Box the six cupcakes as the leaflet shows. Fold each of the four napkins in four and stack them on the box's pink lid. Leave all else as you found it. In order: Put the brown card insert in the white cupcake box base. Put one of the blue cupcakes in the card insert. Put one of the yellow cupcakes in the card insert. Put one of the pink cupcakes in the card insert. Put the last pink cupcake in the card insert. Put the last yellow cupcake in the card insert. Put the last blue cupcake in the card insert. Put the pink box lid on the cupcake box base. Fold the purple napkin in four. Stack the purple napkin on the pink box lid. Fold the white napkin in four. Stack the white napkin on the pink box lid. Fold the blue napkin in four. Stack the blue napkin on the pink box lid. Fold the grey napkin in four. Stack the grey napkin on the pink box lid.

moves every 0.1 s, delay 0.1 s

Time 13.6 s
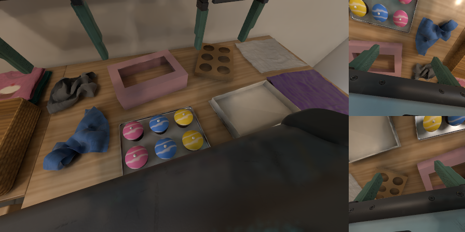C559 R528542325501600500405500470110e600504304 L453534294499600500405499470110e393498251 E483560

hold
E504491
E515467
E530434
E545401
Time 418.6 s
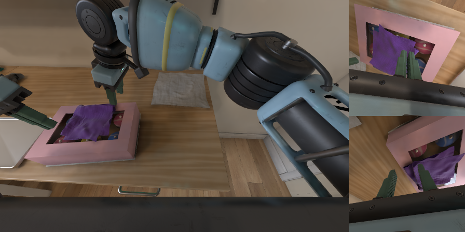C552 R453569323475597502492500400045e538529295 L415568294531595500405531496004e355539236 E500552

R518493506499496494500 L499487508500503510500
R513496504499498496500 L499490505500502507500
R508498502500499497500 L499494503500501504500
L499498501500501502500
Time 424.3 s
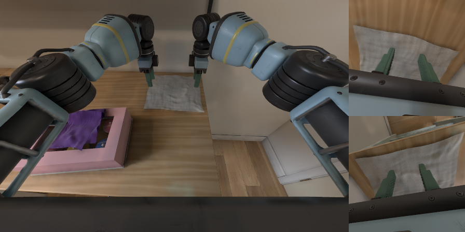C552 R526588367500600500494500400050e564538299 L471588370500600500506500600050e440539300 E500552

hold
R500503500500501500500 L499503501
R501507499 L499507501500501500500
R502513499500501500500 L500513502
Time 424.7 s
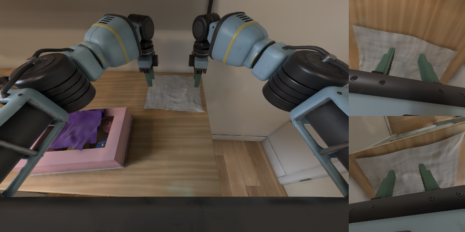C552 R526589367500600500493500400050e564539300 L471589370500600500506500600050e440540300 E500552

R502518499500502500500e504506501 L500518502500501500500
R501520499 L500521502
R500519500 L499520501
R500515500 L500515500
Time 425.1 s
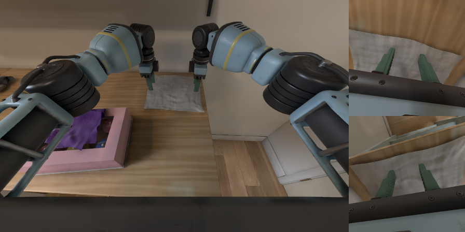C552 R527596366500600500491500400050e566542300 L471597371500600500508500600050e441544300 E500552

R500509500 L500508500
L500504500
R500501500 L500501500
hold
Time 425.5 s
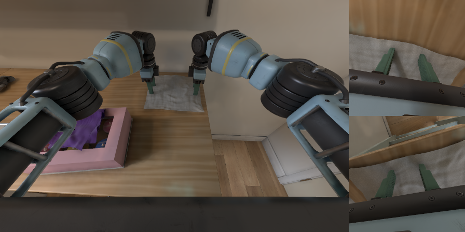C552 R527600366500600500491500400050e566543300 L471600371500600500508500600050e441545300 E500552

hold
hold
R500502500 L500501500
R500503500 L500503500
R500503500 L500504500
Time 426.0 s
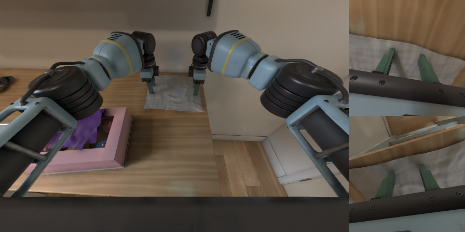C552 R527601366500600500491500400050e566544300 L471600371500600500508500600050e441546300 E500552

R500503500 L500504500
R500503500 L500503500
R500503500 L500504500
R500503500
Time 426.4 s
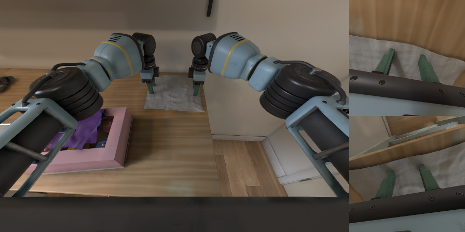C552 R527602366500600500491500400050e566545300 L471601371500600501508499600050e441546300 E500552

R500504501
R500504501
R500505501
hold
